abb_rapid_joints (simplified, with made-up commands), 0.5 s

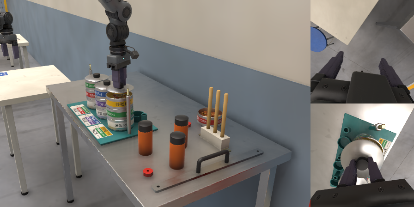R joints 77 111 -121 107 -47 -7 -11, 151 -595 198, 0 0 -100, -100 -6 0, 30. L joints -29 -5 10 128 4 -99 -15, 256 296 179, 0 0 -100, 0 -100 0, 94. Torso joints 681. Base. Camera -748 -1339 583, 78 50 -38, 54 -84 0
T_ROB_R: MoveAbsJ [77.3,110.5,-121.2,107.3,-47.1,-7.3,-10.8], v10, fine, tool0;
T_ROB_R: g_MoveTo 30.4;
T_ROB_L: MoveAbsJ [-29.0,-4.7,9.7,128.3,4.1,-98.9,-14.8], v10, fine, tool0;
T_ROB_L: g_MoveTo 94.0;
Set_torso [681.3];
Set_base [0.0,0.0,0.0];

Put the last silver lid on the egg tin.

T_ROB_R: MoveAbsJ [76.5,111.0,-122.4,106.9,-45.3,-7.1,-11.9], v30, fine, tool0;
T_ROB_R: g_MoveTo 0.3;
T_ROB_L: MoveAbsJ [-29.1,-4.7,9.7,128.3,4.1,-98.9,-14.7], v10, fine, tool0;
